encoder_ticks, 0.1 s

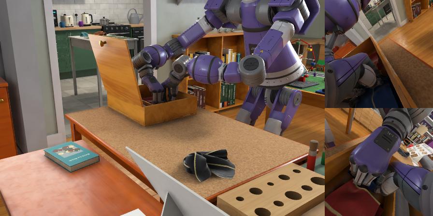R joints 59 39 -43 82 85 -74 -69, 479 -162 812, 0 0 -100, 0 100 0, 0, tips 15 37 125, 21 52 126, 4 52 126, -12 47 122. L joints 68 6 -70 83 60 -61 -27, 405 -162 811, 1 0 -100, 0 100 0, 0, tips 14 -38 125, 21 -51 126, 3 -50 126, -12 -47 122. Torso joints 454. Base. Camera 1254 1000 1239, -54 -78 -30, -82 57 -1
2724,2489,1558,2981,3010,1202,1268,0,15,37,125,21,52,126,4,52,126,-12,47,122,2825,2119,1247,2990,2727,1360,1739,0,14,-38,125,21,-51,126,3,-50,126,-12,-47,122,454,0,0,2048

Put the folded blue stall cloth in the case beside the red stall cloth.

2723,2491,1559,2979,3011,1201,1264,0,19,68,111,19,33,118,5,42,121,-12,47,122,2826,2116,1246,2987,2726,1359,1741,0,18,-68,111,19,-33,117,5,-40,121,-13,-47,121,454,0,0,2048
